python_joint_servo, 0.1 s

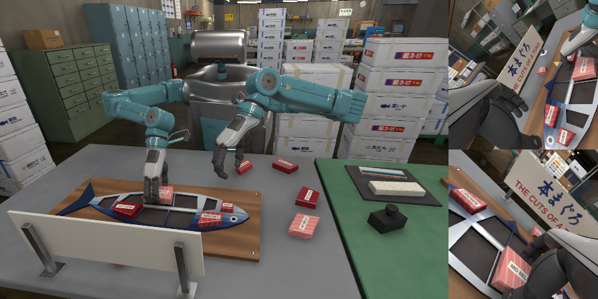R joints 109 20 -91 96 59 -74 68, 610 -17 49, 0 0 -100, 98 21 0, 52, tips 15 9 125, 21 76 125, 4 76 126. L joints 120 52 -81 107 82 -76 37, 581 199 172, 1 0 -100, -94 34 -1, 45, tips 15 -16 124, 21 -77 126, 4 -77 126. Torso joints 151. Base. Camera 1042 372 492, -81 -33 -48, -37 93 -2
right.servo_j([1.911, 0.350, -1.586, 1.672, 1.024, -1.294, 1.195])
right.gripper.move(0.052)
right.move_thumb(0.015, 0.009, 0.125)
right.move_index(0.021, 0.076, 0.125)
right.move_middle(0.004, 0.076, 0.126)
left.servo_j([2.099, 0.900, -1.413, 1.865, 1.429, -1.334, 0.652])
left.gripper.move(0.045)
left.move_thumb(0.015, -0.016, 0.124)
left.move_index(0.021, -0.077, 0.126)
left.move_middle(0.004, -0.077, 0.126)
torso.move(0.151)
base.move(0.000, 0.000, 0.000)

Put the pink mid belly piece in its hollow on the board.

right.servo_j([1.907, 0.347, -1.588, 1.672, 1.019, -1.293, 1.198])
right.gripper.move(0.037)
right.move_thumb(0.016, 0.019, 0.124)
right.move_index(0.021, 0.071, 0.125)
right.move_middle(0.004, 0.072, 0.125)
